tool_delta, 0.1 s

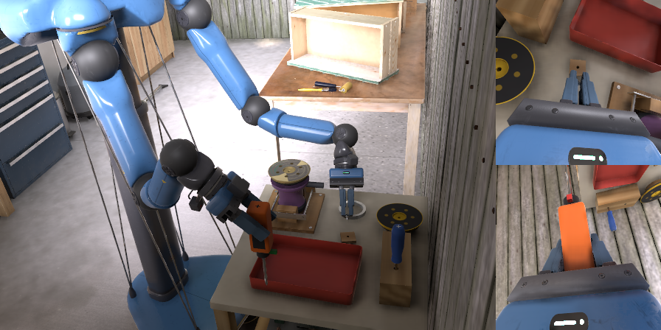R -35 626 796, 70 68 -20, 28 0 96, 46. L 186 859 1119, -10 71 -70, -99 0 13, 10. Base. Camera 1720, -6 51 86, 99 11 0

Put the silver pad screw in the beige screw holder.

R500500499500500500490 L507500513500500500491 B500500500
